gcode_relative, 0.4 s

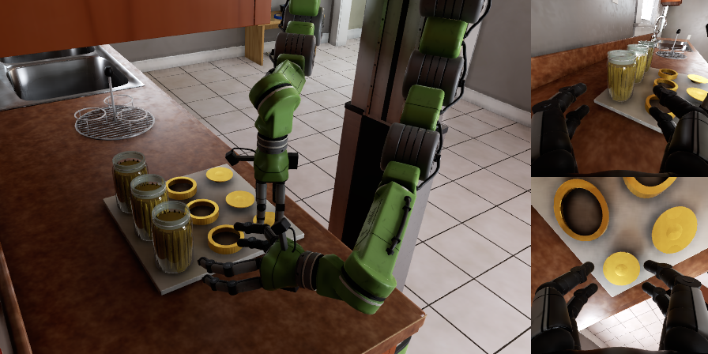R 426 83 962, 0 0 -100, -63 -78 0, 70, tips 18 -43 146, 18 43 147, -18 43 147, -18 -43 147. L 602 168 994, 35 -91 -21, -93 -36 0, 94, tips 18 55 146, 18 -55 147, -18 -55 147, -18 55 147. Base. Camera 985 682 1555, -57 -63 -53, -76 65 4

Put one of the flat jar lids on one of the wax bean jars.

T1 G91 G1 X-2.1 Y-0.7 Z-6.1 A0.0 B0.0 C0.0 S69.8
T2 G91 G1 X0.0 Y0.0 Z0.0 A0.0 B0.0 C0.0 S94.4
